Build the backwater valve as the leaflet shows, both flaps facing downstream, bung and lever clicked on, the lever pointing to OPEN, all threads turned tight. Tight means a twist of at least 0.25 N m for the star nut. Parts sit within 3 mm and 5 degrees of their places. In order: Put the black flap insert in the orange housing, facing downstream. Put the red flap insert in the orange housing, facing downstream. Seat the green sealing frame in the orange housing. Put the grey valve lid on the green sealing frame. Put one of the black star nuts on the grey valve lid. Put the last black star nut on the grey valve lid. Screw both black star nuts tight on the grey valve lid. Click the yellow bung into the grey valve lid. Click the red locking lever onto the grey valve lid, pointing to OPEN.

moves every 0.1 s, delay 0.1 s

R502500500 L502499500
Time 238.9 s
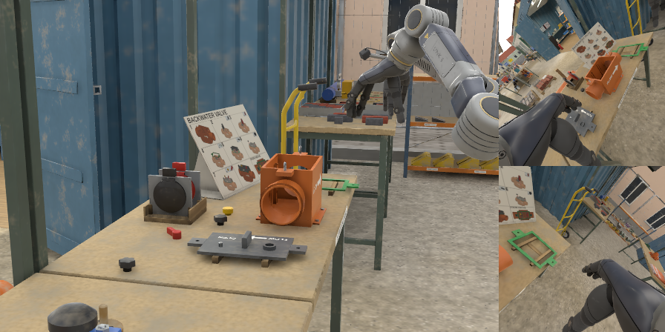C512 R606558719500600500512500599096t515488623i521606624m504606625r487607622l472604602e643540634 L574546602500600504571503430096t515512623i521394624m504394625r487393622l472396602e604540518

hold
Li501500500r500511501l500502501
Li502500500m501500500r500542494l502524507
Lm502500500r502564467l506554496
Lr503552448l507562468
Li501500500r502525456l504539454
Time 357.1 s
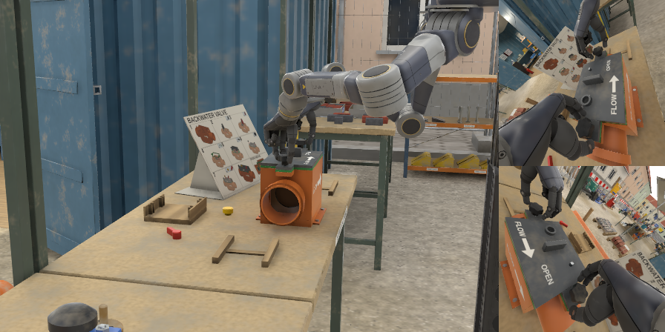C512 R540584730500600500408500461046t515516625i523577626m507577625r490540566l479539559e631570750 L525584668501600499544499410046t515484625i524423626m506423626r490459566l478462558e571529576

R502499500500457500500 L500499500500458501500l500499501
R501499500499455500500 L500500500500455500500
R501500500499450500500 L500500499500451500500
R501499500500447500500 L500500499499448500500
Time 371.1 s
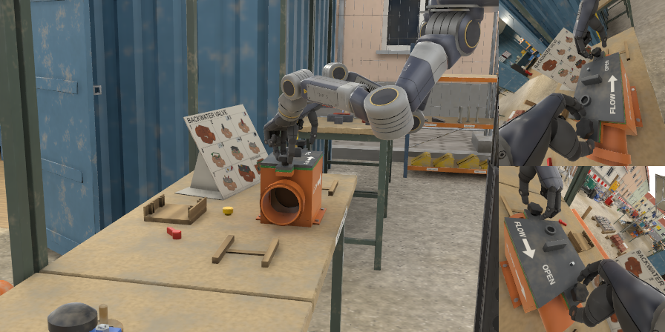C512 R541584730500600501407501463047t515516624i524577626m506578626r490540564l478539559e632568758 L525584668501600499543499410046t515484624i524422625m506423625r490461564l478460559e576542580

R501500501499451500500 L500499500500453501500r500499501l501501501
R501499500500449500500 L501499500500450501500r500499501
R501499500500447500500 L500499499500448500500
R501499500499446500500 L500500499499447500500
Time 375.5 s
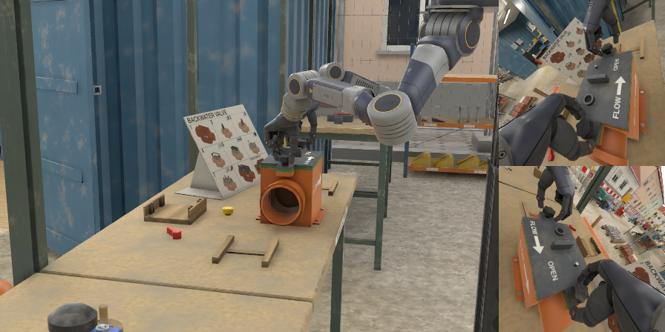C512 R541584730500600500414501448046t515516624i524578625m506577625r490540566l479539559e631566762 L525584668501600500556499417046t516484624i524422625m507423625r490460566l479461559e578545581

R501499500499449500500 L501499499499451501500
R501499500500447500500 L500500499499448500500
R500499500500446501500 L500501499500447500500
R500499500499446500500t500501500e454466503 L501501499499447500500t499499500i500501500m500501500e484510545
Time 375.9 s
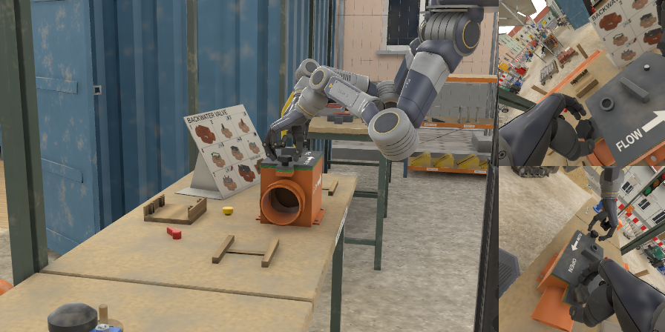C512 R541584730500600501477501403046t515516624i524578625m506577625r490540566l478539560e618554772 L525584668500600501598500479046t516484624i524422625m507423625r490460566l479461559e581555591

R501499500499446500500t500505500i500496500m500495500 L501501499499447499500t499495500i500505500m500505500
R501499499500446501500 L501500499499447500500e478497549
R501499498500461500500t500505500i500496500m500495500 L503500499498461500500t500495500i500505500m500505500
R501499499500483500500t500504500i500496500m500495500 L503499499499483500500t500496500i500505500m500505500
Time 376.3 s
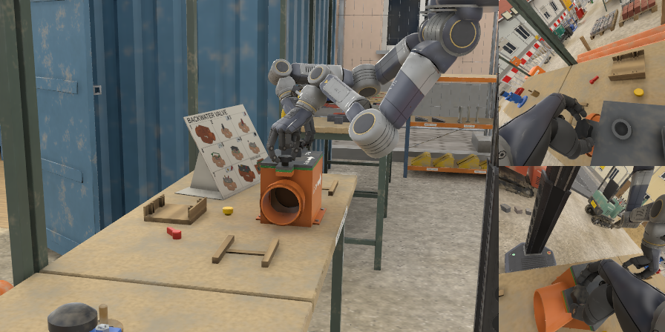C512 R541584730500600500554500416038t515520624i524574625m506573625r490540566l478539560e598540770 L524584669499600501584500554038t515480624i524427625m507427625r490460566l479461559e575558611

Rt500504500i500496500m500495500 Lt500496500i500505500m500505500
Rt500499500i500496500m500495500 L502500499499500499500t500501500i500505500m500506500
Ri500496500m500501500 Li500505500m500501499
Rt500499500i500496500 Lt500495499i500502499m499503498
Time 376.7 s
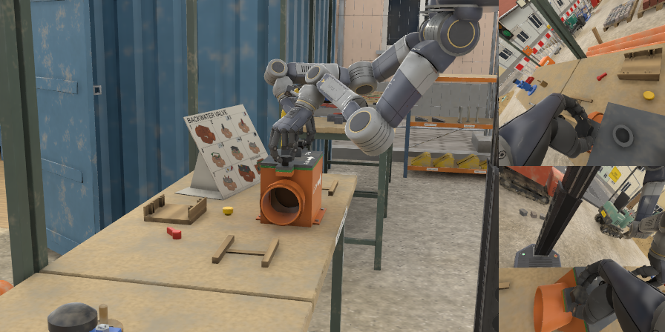C512 R541584730500600500560500420034t515520625i524570625m506569626r490540566l478539560e595538769 L524584668500600500580500561033t515479625i524432626m507430626r490460566l479461559e573558615

Ri500496500 Lt501487498i500503499m499505498r500499498l500499499
R502499500500505500500i500496500 L502500500500505500500t501483496i499506498m499508497r500500497l501500497
R502499500500525500500t500502500i500501500m500499500 L502499500500525500500t500489498i499505499m500506499l501499497
R501500500500545500500t500507499i500499499m500497499r500500499l500500499e535523515 L501499499500544500500m500507498r500500497e515502461
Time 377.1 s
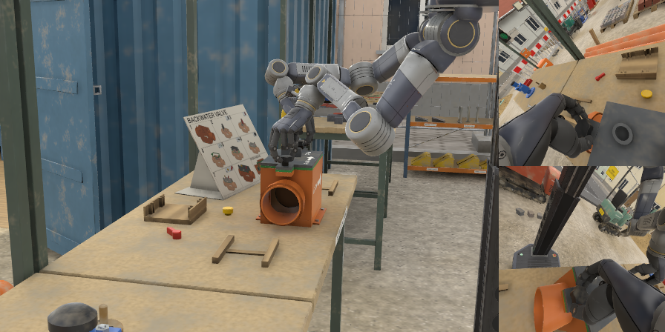C512 R541584730500600500553500416033t515520625i524566625m506571625r490540566l478539560e595538769 L525584668500600500585500553030t516476624i524432625m506431625r490460564l479461557e573558614

R501500499500553500500t500509499i499498499m500496499r500500497l501500497 L501499499500551500500r500500497l501500498
R501499499500554500500t501508498i499496499m500495498 L501500499501552500500t500489498i499505499r500500497l500500498e517494455
R500499500500555500500t501508498i499495499m500494498r500500497l501501497 L500500499501553500500t499487497i499506499m500507498r500500497l500500498
R500499500500554500500t501509498i499494499m500493498r500500497l501501497 L500499499500552500500t499485496i499507498m500508497r500500497l500500498
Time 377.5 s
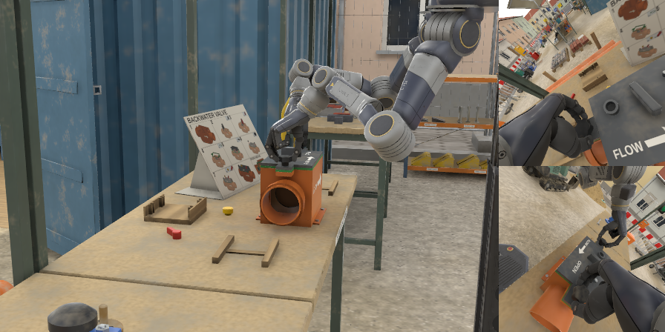C512 R542584730500600500476500403030t515525624i524567625m506571625r490540563l479539557e613551773 L525584668500600500598500479030t516477624i523433625m506431625r490460561l479461555e580557596

R500499501500552500500t501510498i499493499m500492498 L500499499500550500500t499484496l500499498e497474468
R500499502500550500500t501512497i499492498m499491497r500500497l500500498 L500500499501549500500r500499498l500499498
R501499502501549500500r500500497l500500498 L499500499501548500500t498485496
R501499502501550500500m499490497l500500498 L499499499500547500500
